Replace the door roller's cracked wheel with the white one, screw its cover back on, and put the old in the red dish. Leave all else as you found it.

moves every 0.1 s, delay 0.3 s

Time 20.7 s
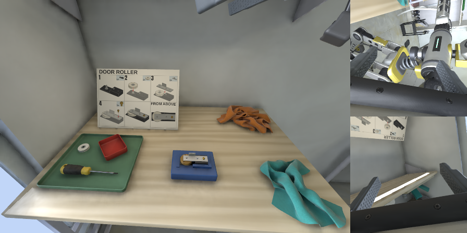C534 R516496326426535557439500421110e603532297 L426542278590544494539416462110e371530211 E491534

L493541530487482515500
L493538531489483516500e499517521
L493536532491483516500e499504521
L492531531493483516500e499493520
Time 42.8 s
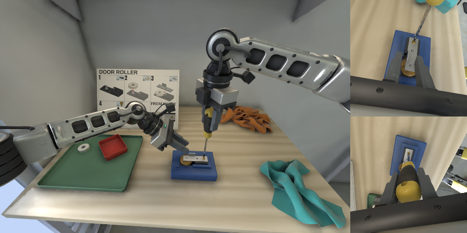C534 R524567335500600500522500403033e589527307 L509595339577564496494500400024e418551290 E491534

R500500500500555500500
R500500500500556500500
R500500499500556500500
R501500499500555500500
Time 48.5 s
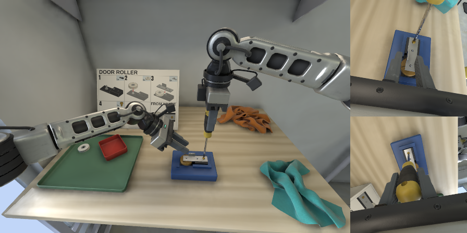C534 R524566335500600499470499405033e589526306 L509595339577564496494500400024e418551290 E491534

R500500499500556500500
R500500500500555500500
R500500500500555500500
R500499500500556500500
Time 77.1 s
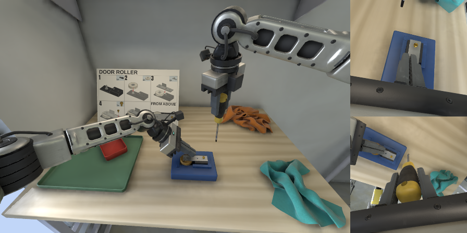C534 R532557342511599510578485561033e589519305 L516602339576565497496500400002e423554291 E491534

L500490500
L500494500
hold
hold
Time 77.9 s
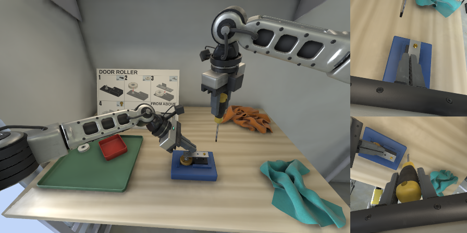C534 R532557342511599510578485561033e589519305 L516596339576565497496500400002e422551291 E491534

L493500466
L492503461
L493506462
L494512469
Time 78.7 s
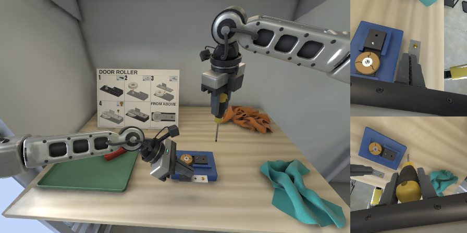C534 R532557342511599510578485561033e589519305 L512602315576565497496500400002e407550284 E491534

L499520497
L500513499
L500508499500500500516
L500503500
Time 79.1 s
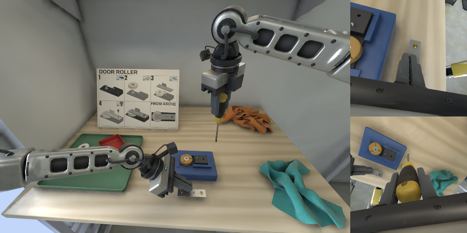C534 R532557342511599510578485561033e589518305 L511612312576564497496500400002e407556283 E491534

hold
hold
hold
hold
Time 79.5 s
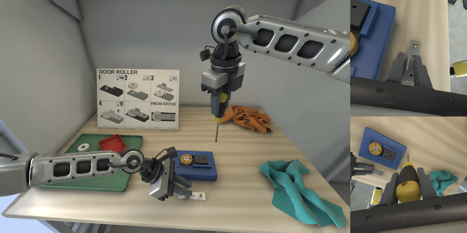C534 R532557342511599510578485561033e589518305 L511614312576564497496500400018e407557283 E491534

L500493500
L500484500
L500473500
L500466502
L500468509500500501500
L500476519500500502540
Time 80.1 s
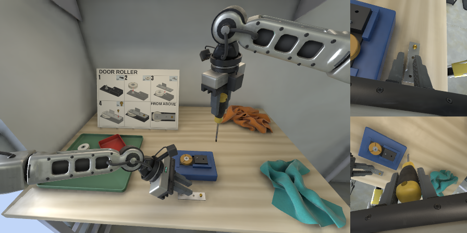C534 R532557342511599510578485561033e589518305 L511611312576564497496500400018e407555283 E491534

L500487532500500502540
L499497541500500503528
L500501542500500503500
L500502538501500503500
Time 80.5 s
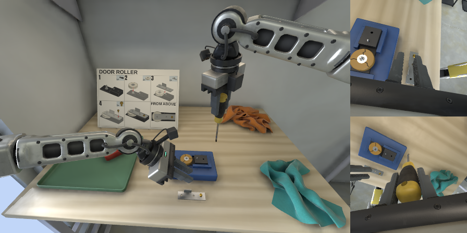C534 R532557342511599510578485561033e589518305 L511597318575566497496500400048e408548286 E491534

L500505525
L499507511
hold
L500501501
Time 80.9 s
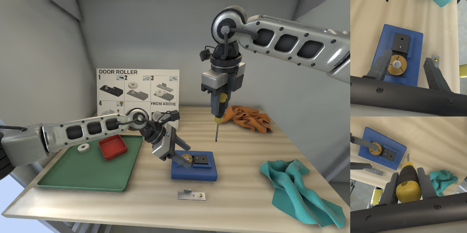C534 R532557342511599510578485561033e589518305 L511598333572569497496500400060e416549289 E491534

hold
hold
L501506500500500501497
L502511500
L502513499
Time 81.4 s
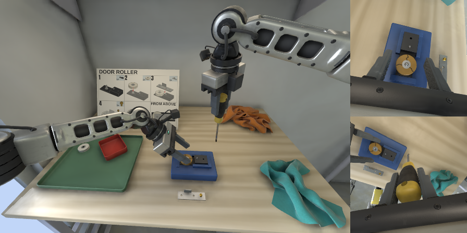C534 R532557342511599510578485561033e589518305 L510599336572569497496500400060e418550290 E491534

L501511500
L500508500
L500505500
hold
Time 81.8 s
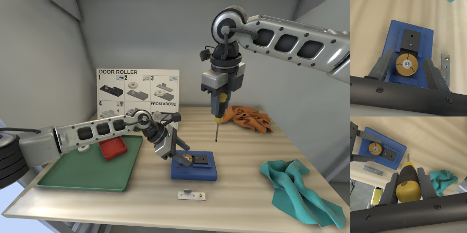C534 R532557342511599510578485561033e589518305 L511604336572570497496500400057e419553290 E491534

hold
L500500500500500500460
L500500500500500500460
L500500500500500500460
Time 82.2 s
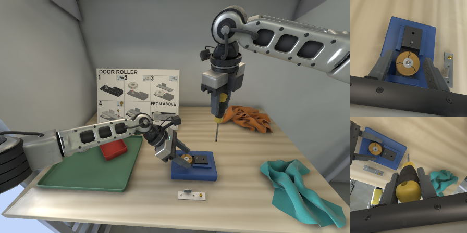C534 R532557342511599510578485561033e589518305 L511606336572570497496500400057e420553290 E491534

L500500500500500500490
L500500500500500500490
L500500500500500500490
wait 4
L500498500
L500496500
L499492500
L500489500
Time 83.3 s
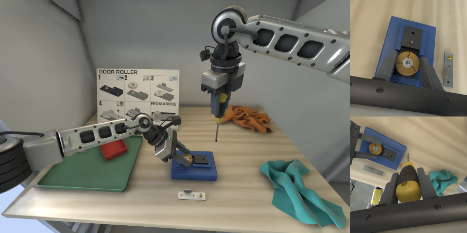C534 R532557342511599510578485561033e589518305 L511606336572570497496500400043e420553290 E491534

L500487500e498488502
L500487500e498488502
L500492500e499494501
hold
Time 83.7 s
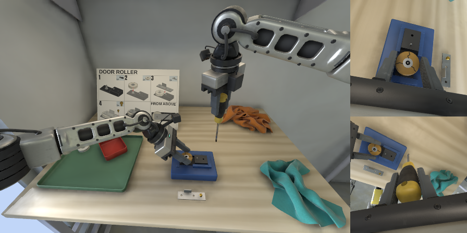C534 R532557342511599510578485561033e589518305 L511603336572570497496500400043e419552290 E491534

hold
hold
L498494500
L492488502500499500500
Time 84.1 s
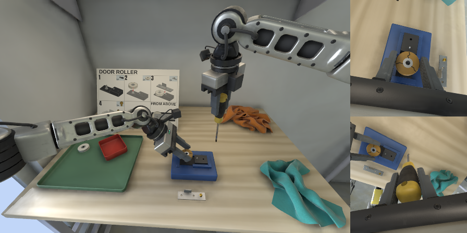C534 R532557342511599510578485561033e589518305 L511599336572570497496500400043e418549290 E491534

L477490507500495500500
L461495512500491500500
L452498514500489499500
L450499515500488499500
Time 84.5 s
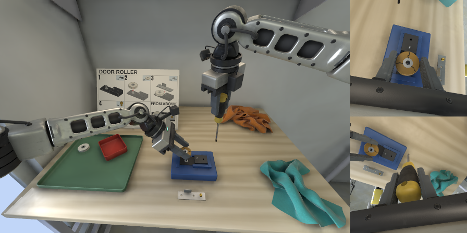C534 R532557342511599510578485561033e589518305 L506596337572570500500500400043e414547289 E491534

L450501514499488500500
L451501514500489500500
L451501514500489500500
L450502514500488500500
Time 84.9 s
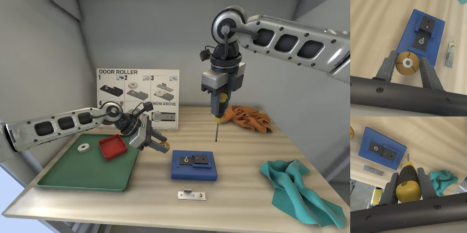C534 R532557342511599510578485561033e589518305 L485595344571569512517500401043e401546281 E491534

L450503514500488501500
L450504514500489501500
L450505513500489500500
L450505513500489500500e488499486
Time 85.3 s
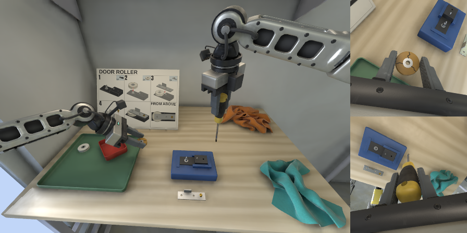C534 R532557342511599510578485561033e589518305 L466596349568569523532500405043e394546275 E491534

L450505513500489500500e491499490
L453506512500490500500e493501491
L467509508500493500500
L483509504500496500500
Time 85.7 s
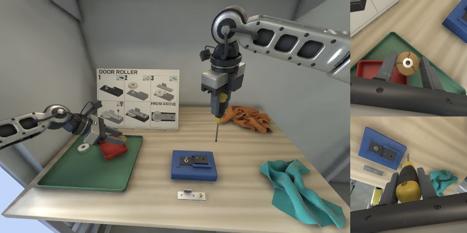C534 R532557342511599510578485561033e589519305 L441598355563569535549500413043e387546268 E491534

L494505502
hold
hold
hold
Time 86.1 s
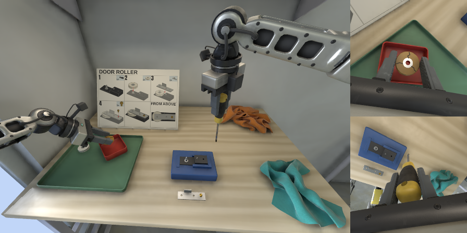C534 R532557342511599510578485561033e589519305 L431601357560569540555500417043e386548266 E491534

L500500500
L500501500
L501504501
L502508501
L503514502
L504519504
L504519504
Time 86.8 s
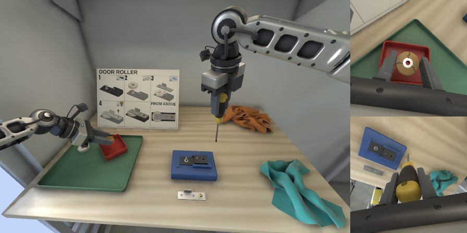C534 R532557342511599510578485561033e589519305 L432603358560569540555500417043e386549266 E491534

L502517502
L501512500500499501500
L500507500500499501510
L500503500500500500507
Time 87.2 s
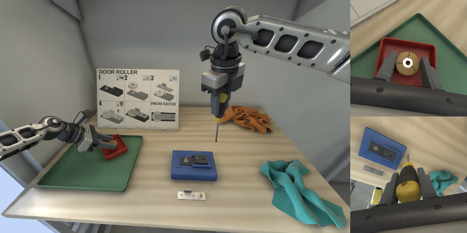C534 R532557342511599510578485561033e589519305 L433611359560569540555500417043e389553269 E491534

hold
hold
hold
hold
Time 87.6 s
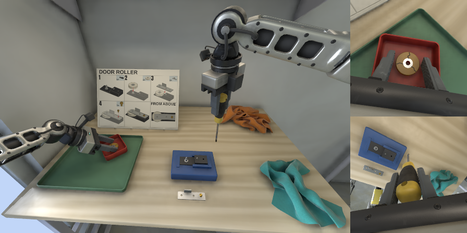C534 R532557342511599510578485561033e589519305 L433613359560570540556500417050e390554269 E491534

L500494500
L500487500
L497481500500498501500
L494478500499495502506
L489483501497491503500
L484491502496486504500
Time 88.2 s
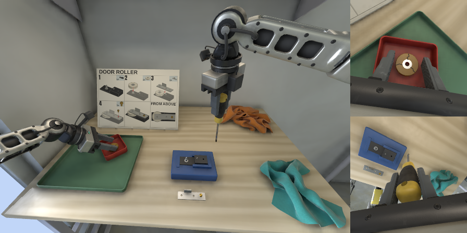C534 R532557342511599510578485561033e589519305 L433609359559570540556500417050e388551268 E491534

L482496502496483504500
L480498502497482503500
L479498501499482501500
L477499501500481500500
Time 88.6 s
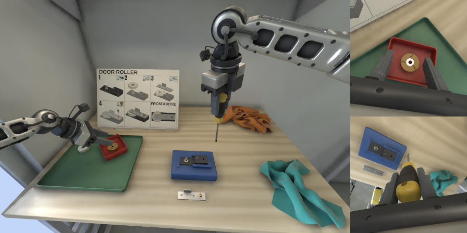C534 R532557342511599510578485561033e589519305 L428603359549574546569500428056e385544265 E491534

L477499501501481500500e494485493
L478499501501481499500e495486494
L478499500502481499500
L477500500502481499500
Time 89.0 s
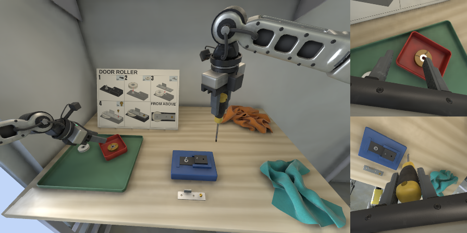C534 R532557342511599510578485561033e589518305 L418603360533576556586500450056e382539262 E491534

L478499500504481499500
L479500500506482499500
L480501499508483499500
L481502499508484499500
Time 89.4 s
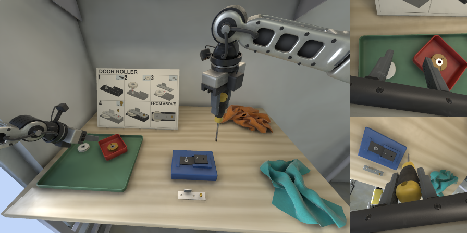C534 R532557342511599510578485561033e589518305 L408602360516573566597500476056e380535259 E491534

L487505500506489499500
L494507500
L498505500501499500500
hold
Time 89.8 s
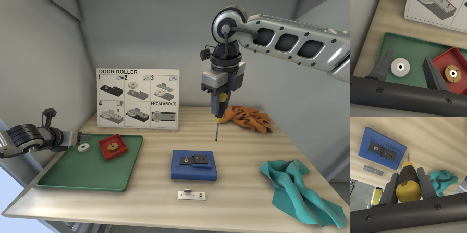C534 R532557342511599510578485561033e589518305 L400603360500566576600500500056e378540255 E491534

hold
L500500500
L500501500500499500500
L500505500500497500500
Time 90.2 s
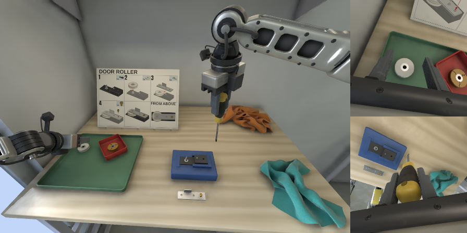C534 R532557342511599510578485561033e589518305 L399604359499564577600500502056e378541255 E491534

L500509500500495500500
L499514500500492500500
L498516500500491500500
L499515500500494500500
L500512500500497500500
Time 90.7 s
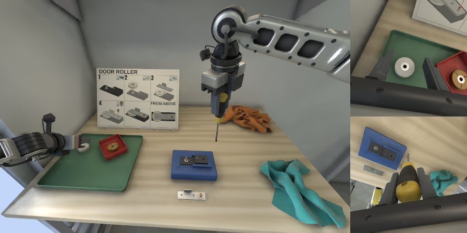C534 R532557342511599510578485561033e589518305 L399607359494564576600500507056e379545256 E491534

L500508500
L500505500
hold
hold
